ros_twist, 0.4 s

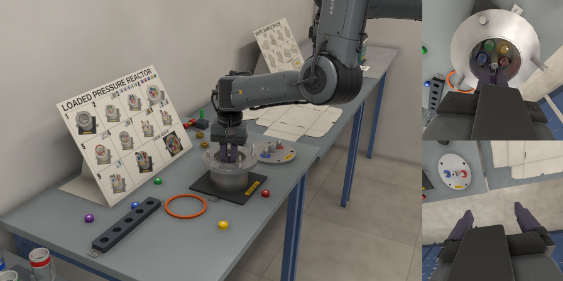R 200 -270 1100, 0 0 -100, 0 -100 0, 94. L 318 159 902, 0 0 -100, -96 -30 0, 16. Base. Camera -163 1183 1510, 42 -80 -43, -88 -47 1

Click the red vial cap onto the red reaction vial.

right_twist: {linear: {x: 0.000, y: 0.000, z: 0.000}, angular: {x: 0.00, y: 0.00, z: 0.00}}
right_gripper: {position: 0.094}
left_twist: {linear: {x: -0.022, y: -0.005, z: 0.145}, angular: {x: 0.00, y: 0.00, z: -0.41}}
left_gripper: {position: 0.038}
cmd_vel: {linear: {x: 0.000, y: 0.000}, angular: {z: 0.000}}
